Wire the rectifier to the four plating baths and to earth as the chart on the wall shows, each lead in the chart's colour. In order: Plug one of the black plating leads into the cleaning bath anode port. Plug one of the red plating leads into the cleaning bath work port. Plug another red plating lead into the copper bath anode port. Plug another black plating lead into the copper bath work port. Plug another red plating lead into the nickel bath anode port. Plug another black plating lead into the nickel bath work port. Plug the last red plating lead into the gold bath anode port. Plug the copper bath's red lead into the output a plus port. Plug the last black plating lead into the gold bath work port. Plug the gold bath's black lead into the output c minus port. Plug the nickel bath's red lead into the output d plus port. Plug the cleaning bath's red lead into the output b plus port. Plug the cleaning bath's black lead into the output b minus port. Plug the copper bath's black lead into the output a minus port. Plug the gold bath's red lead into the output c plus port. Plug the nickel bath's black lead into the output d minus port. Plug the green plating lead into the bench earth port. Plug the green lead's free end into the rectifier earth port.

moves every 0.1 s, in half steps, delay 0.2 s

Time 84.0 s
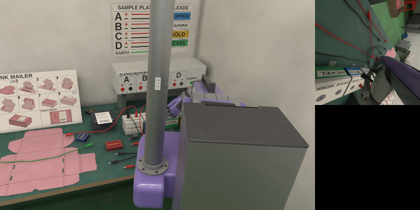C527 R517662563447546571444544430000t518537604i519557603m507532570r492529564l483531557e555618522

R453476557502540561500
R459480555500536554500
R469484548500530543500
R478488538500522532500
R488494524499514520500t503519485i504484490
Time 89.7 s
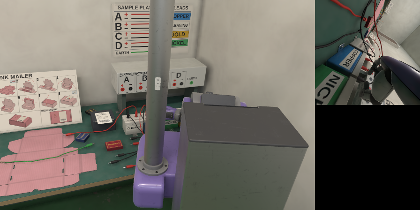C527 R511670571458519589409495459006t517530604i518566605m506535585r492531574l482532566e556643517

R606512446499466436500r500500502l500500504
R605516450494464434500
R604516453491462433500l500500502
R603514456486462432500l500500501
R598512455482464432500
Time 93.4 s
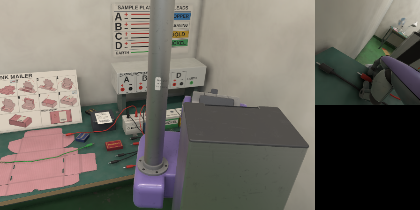C527 R589699528516598508531503405005t518530604i518565605m507536587r492531578l482532570e565638527

hold
Ri501496500
Ri501496499
Ri501495499
Rt500499499i500499499
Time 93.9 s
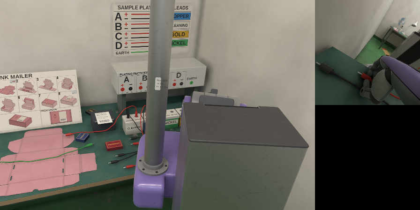C527 R589699528516598509531503405000t518534605i519560604m507536587r492531578l482532570e565638527

Rt500508495i501492495m500499497r500499497l501500499
Rt501516491i503485490m500498496r500499496l501499496
Rt502520488i504482487m500498496r500499496l502499496
Rm500498496r500499496l502499496
Rt502520488i504483488m500498496r500499496l502500496
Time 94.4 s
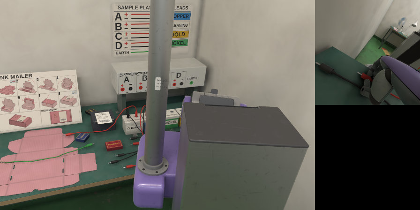C527 R589699528516598509531503405000t518536604i519557603m507535584r492530575l483531567e565638527

R502498499m500498496r500499496l501499496
R502494499t503520487m500499496r500499496l501499496
R499484498t503520486m500499496r500499496l500499496
R497464497501500502500m500499496r500499496
R490444497m500499496r500499496
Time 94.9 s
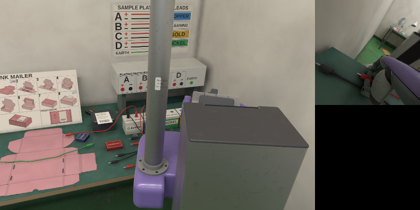C527 R589698528516598508531503405000t517536605i519556603m507533578r492529570l484530561e565637526

R473432498505498507500m500499496r500499496l500501499
R452430504509496512500
R427438516515496518500i504483487m500500497r500500497l500501499
R409450531521498526500
R399462550529502536500
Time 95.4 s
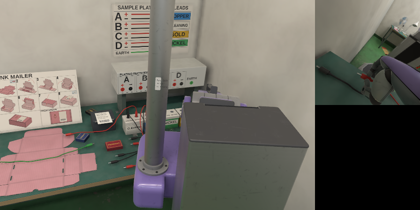C527 R580683529509599514533511406000t517536605i519556603m507531572r492528566l483531558e560623523

R400466563532508543500m500501498r500501498l501500500
R405468569533516552500
R410466572533522558500
R419466568533528562500
R424464564532532565500
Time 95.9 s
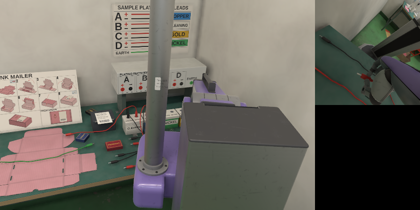C527 R555674544478589539515542411000t517536605i519556603m507532570r493529565l483531557e556611524

R430466557528536566500
R435468553524536566500
R439470547520538567500
R439470547518538568500
R442468549514538568500
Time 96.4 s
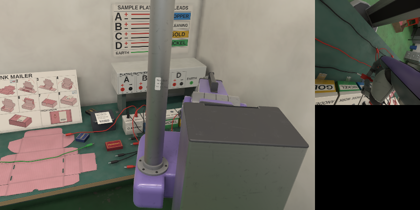C527 R537665559454560565463554424000t517536605i519556603m507532570r493529565l483531557e563612523

R443468552511538567500
R447470562507540568500
R452474570506538566500
R461478575504534561500
R467484571503528551500
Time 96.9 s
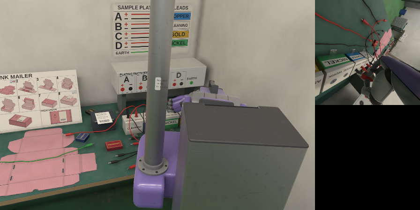C527 R523657574454528584419526447000t517536605i519556603m507532570r493529565l483531557e563624523

R477488556500522539500
R487494537499516526500
R494496517501508514500
hold
R500500500501500502500
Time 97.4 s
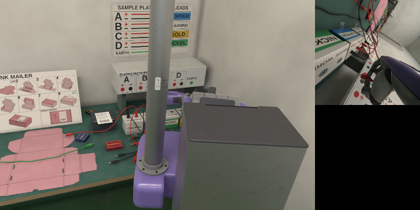C527 R517654586462516591408501462000t517536605i519556603m507532570r493529565l483531557e559632528

hold
hold
R502502499
R502514499499500503500
R501530497498500505500
R501550497494500507500
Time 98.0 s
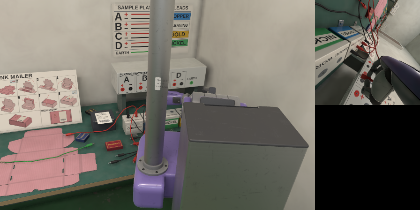C527 R517655586462516591408500462000t517536605i519556603m507532570r493529565l483531557e559633529

R501560497493500509500
R501554497
R499542498
R499526498
R499520498
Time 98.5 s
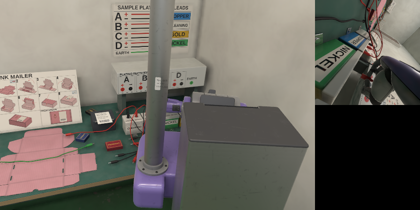C527 R517667586461517591408493462000t517536605i519556603m507532570r493529565l483531557e559645530

R502514499
R502508499
R502504499
hold
hold
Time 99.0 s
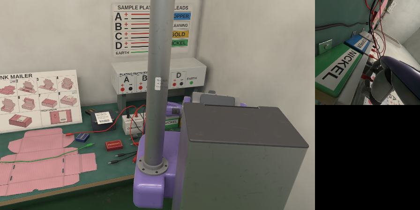C527 R517670585461517591408493462000t517537605i519556603m507532570r493529565l483531557e559648530

R501502502
R501504502
R503506501
R502506499
hold
hold
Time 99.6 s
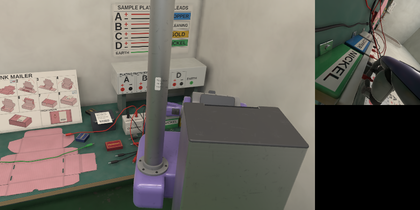C527 R517671585461517591408493462000t517537605i519556603m507532570r493529565l483531557e559648530

hold
R501506502498500505500t504521484i504482486r499500498
R501512502497500508500i504482485
R503516501495500510500
R503518501495500510500
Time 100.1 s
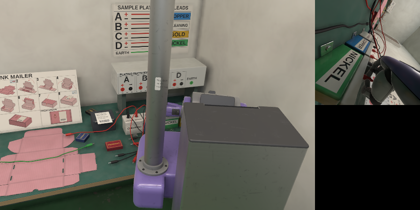C527 R517672585461517590408490462000t516537605i519556603m507532570r492529564l483531557e559649530

R501520502494500511500
R501522502495500510500
hold
hold
hold
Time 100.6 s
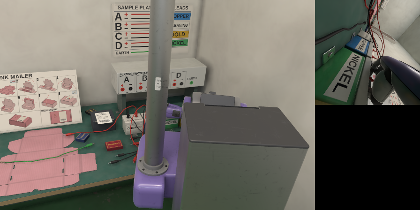C527 R517674585459517590409481463000t513538604i520557603m507532570r492528564l483531557e560654531

R500510500t504511493i502490493r500500499
R498508501t500499500i500499500r501500500l501500500
R498504501501500502500i500501500r499500500l499500500
R498498501t501499500r499500500l499500500
R500494500t501499499i500501500l500500501
R500492500l501500500
R501494497t501495500i500505501m500500501l501500501
